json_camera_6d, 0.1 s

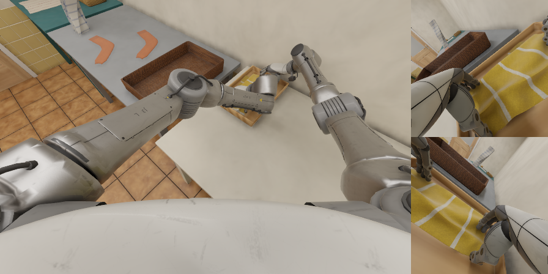R 355 -317 860, -8 38 92, -72 -67 21, 53, tips 13 16 134, 25 86 136, 7 86 135, -11 86 132. L 175 -180 789, 2 46 89, 67 65 -35, 104, tips 9 9 133, 25 -113 135, 7 -113 135, -11 -113 131. Base. Head 0 60. Camera 620, 0 -49 -87
{"right": {"position": [0.355, -0.317, 0.860], "rotation": [-0.695, 0.643, -0.322, -0.715, -0.666, 0.211], "gripper": 0.053, "thumb": [0.013, 0.016, 0.134], "index": [0.025, 0.086, 0.136], "middle": [0.007, 0.086, 0.135], "ring": [-0.011, 0.086, 0.132]}, "left": {"position": [0.175, -0.180, 0.789], "rotation": [0.739, -0.604, 0.299, 0.674, 0.650, -0.352], "gripper": 0.104, "thumb": [0.009, 0.009, 0.133], "index": [0.025, -0.113, 0.135], "middle": [0.007, -0.113, 0.135], "ring": [-0.011, -0.113, 0.131]}, "base": [0.000, 0.000, 0.000], "head": [0.001, 1.052]}

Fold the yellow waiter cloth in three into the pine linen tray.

{"right": {"position": [0.355, -0.315, 0.864], "rotation": [-0.695, 0.642, -0.325, -0.714, -0.670, 0.204], "gripper": 0.054, "thumb": [0.013, 0.016, 0.134], "index": [0.025, 0.086, 0.136], "middle": [0.007, 0.086, 0.136], "ring": [-0.011, 0.086, 0.132]}, "left": {"position": [0.177, -0.177, 0.792], "rotation": [0.738, -0.604, 0.299, 0.674, 0.641, -0.368], "gripper": 0.102, "thumb": [0.009, 0.009, 0.134], "index": [0.025, -0.113, 0.134], "middle": [0.006, -0.105, 0.137], "ring": [-0.011, -0.112, 0.131]}, "base": [0.000, 0.000, 0.001], "head": [0.000, 1.052]}
